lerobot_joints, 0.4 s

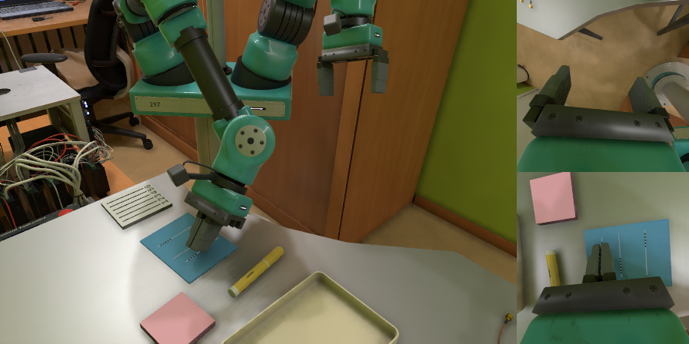R joints -29 71 85 -85 54 -49, 743 95 33, 54 -38 -75, -59 -81 0, 1. L joints 16 13 119 139 -21 -22, 517 345 224, 44 6 -90, -53 -79 -31, 94. Camera 1220 231 504, -83 -6 -56, -8 100 1
{"right_j1.pos": -28.8, "right_j2.pos": 71.0, "right_j3.pos": 85.2, "right_j4.pos": -84.8, "right_j5.pos": 53.6, "right_j6.pos": -48.9, "right_grip.pos": 1, "left_j1.pos": 15.6, "left_j2.pos": 12.7, "left_j3.pos": 119.0, "left_j4.pos": 139.3, "left_j5.pos": -20.8, "left_j6.pos": -22.2, "left_grip.pos": 100}

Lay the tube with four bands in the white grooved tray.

{"right_j1.pos": -26.3, "right_j2.pos": 62.7, "right_j3.pos": 102.0, "right_j4.pos": -91.6, "right_j5.pos": 54.0, "right_j6.pos": -37.0, "right_grip.pos": 5, "left_j1.pos": 15.6, "left_j2.pos": 12.7, "left_j3.pos": 119.0, "left_j4.pos": 139.3, "left_j5.pos": -20.8, "left_j6.pos": -22.1, "left_grip.pos": 100}
